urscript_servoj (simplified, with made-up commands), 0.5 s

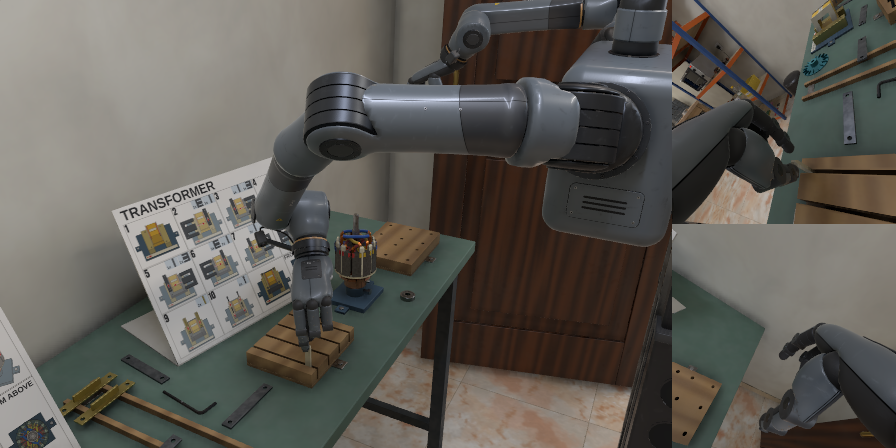R joints 116 117 -120 114 -96 50 -151, 499 -389 317, 0 0 -100, 99 -15 0, 50, tips 16 1 124, 28 91 126, 6 44 75, -13 40 66. L joints 88 47 -120 81 -81 91 -15, 453 264 87, -13 8 -99, 50 -85 -14, 6, tips 17 -30 124, 25 -61 125, 6 -44 75, -13 -40 66. Torso joints 727. Base. Camera 16 1016 704, 41 -81 -42, -89 -46 0
right: servoj([2.0198, 2.0475, -2.0860, 1.9840, -1.6790, 0.8766, -2.6281])
right: rq_move(122)
right: set_thumb([0.016, 0.001, 0.124])
right: set_index([0.028, 0.091, 0.126])
right: set_middle([0.006, 0.044, 0.075])
right: set_ring([-0.013, 0.040, 0.066])
left: servoj([1.5289, 0.8152, -2.0891, 1.4087, -1.4182, 1.5889, -0.2639])
left: rq_move(238)
left: set_thumb([0.017, -0.030, 0.124])
left: set_index([0.025, -0.061, 0.125])
left: set_middle([0.006, -0.044, 0.075])
left: set_ring([-0.013, -0.040, 0.066])
set_torso([0.727])
set_base([0.000, 0.000, 0.0000])

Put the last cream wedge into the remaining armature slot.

left: servoj([1.4956, 0.7851, -2.0910, 1.3694, -1.4271, 1.5680, -0.2655])
left: rq_move(255)
left: set_thumb([0.016, -0.041, 0.123])
left: set_index([0.024, -0.050, 0.124])
set_base([0.000, 0.000, 0.0004])
